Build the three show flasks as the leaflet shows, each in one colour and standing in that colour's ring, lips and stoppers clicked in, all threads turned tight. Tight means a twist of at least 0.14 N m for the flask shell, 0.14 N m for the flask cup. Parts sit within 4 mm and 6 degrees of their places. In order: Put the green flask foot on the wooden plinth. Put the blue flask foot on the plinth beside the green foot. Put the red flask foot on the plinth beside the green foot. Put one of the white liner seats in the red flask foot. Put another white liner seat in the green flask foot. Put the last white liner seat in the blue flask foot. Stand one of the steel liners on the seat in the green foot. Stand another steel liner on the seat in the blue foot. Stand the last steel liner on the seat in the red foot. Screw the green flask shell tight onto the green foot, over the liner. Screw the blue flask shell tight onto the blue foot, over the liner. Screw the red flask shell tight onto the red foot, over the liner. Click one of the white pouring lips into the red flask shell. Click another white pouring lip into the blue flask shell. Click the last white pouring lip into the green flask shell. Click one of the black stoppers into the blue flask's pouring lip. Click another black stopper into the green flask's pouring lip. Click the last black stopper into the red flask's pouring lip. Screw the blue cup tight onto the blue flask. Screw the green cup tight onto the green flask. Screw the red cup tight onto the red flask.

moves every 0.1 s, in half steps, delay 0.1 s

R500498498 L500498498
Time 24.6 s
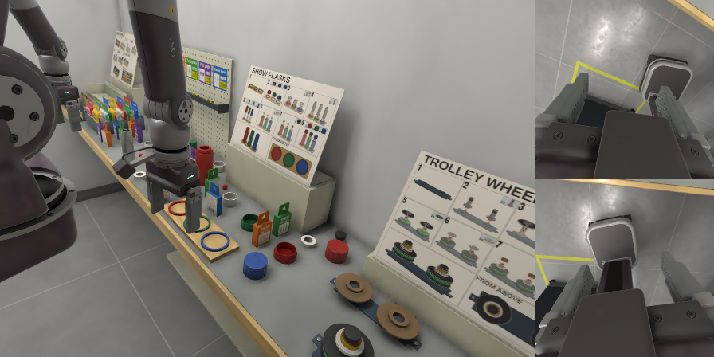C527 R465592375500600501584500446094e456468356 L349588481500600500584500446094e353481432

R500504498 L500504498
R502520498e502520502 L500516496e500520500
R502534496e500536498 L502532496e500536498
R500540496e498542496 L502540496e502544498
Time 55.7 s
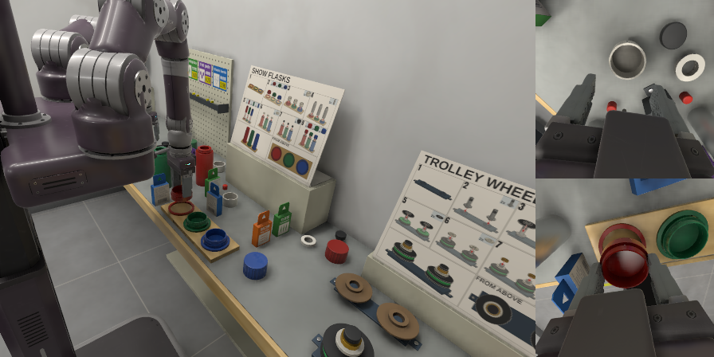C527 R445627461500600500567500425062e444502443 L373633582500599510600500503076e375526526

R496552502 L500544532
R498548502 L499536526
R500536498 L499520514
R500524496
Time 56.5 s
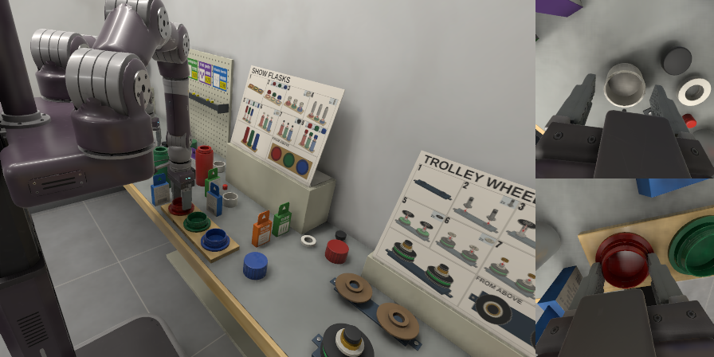C527 R444640461500600500567500425062e443514447 L373642588500599510600500503076e375544526

hold
hold
hold
R500498498500500500515 L500498496500500500473
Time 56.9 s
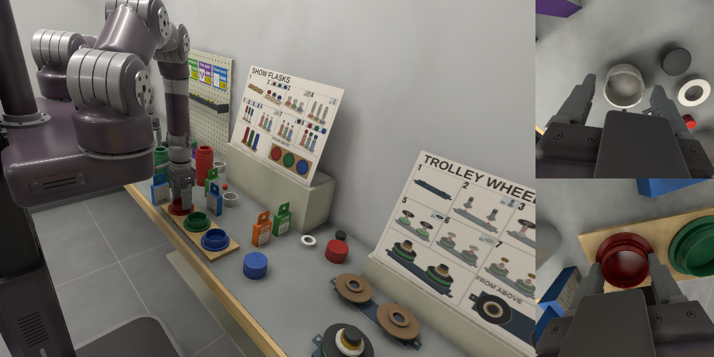C527 R444640461500600500567500425062e443514447 L373642589500599510600500503076e375544526

hold
hold
hold
L500494496
R504482494 L502474494502500500495
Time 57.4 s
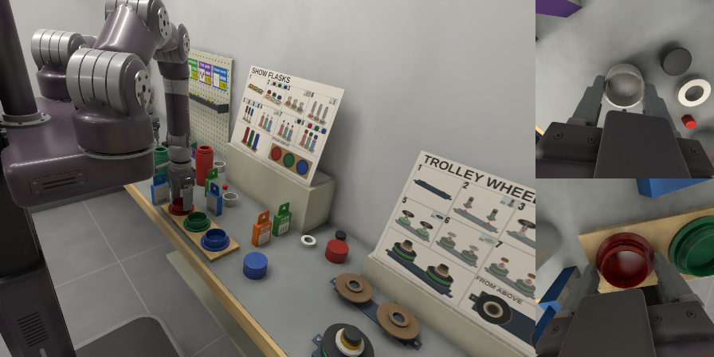C527 R444640462500600500567500425077e443514447 L373642589500599510600500503053e375545526

R509460485 L506448492502502500500
R524452471 L515430483500504500500
R542458454 L524426469498504500500
R559472439 L538430454498508500500
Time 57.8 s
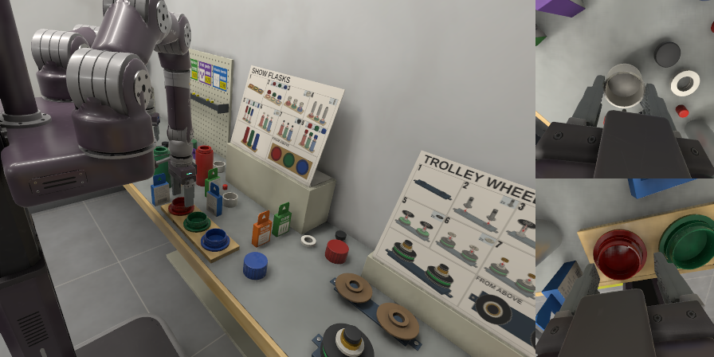C527 R446633459500600500567500426077e445508445 L375634587500599511600500502053e376532526

R568484428e562482459 L551438441498512500500
R574492424e565492442 L560446429498514500500
R574496424 L566454420498516500500
R574498424 L567458414498518500500
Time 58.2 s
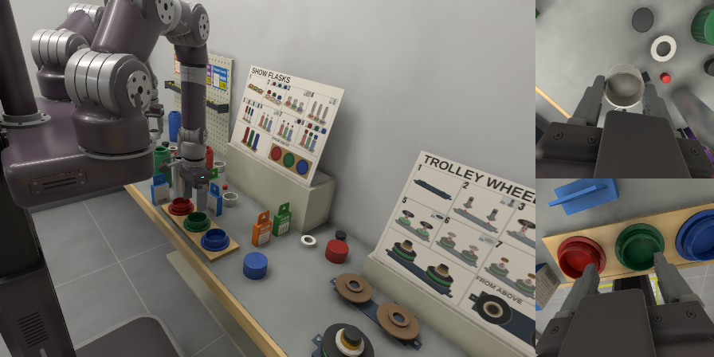C527 R460630445500600501567500425077e458503437 L384621577500599512600500494053e381512523

R574498424 L565460412498518498500
R576498424 L563460412498520498500
R576498426500502500500 L563460410498520500500
R576500426 L563460408496522500500
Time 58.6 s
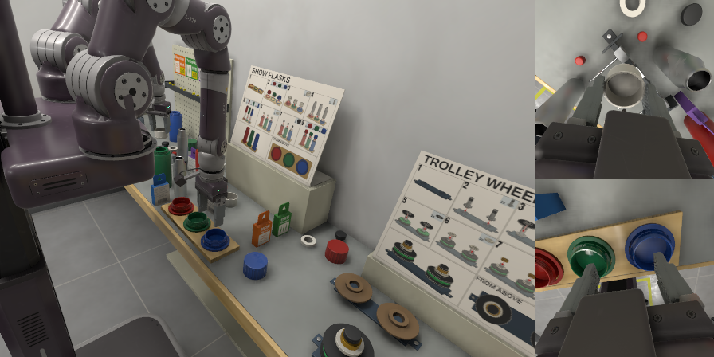C527 R476630429500600501567501426077e471503422 L398613559502599512598500481053e390497515

R578500426 L561460409496522500500
R578500428 L557462407498524500500
R578500426 L555462405498526498500
R576500424 L553464403498528498500
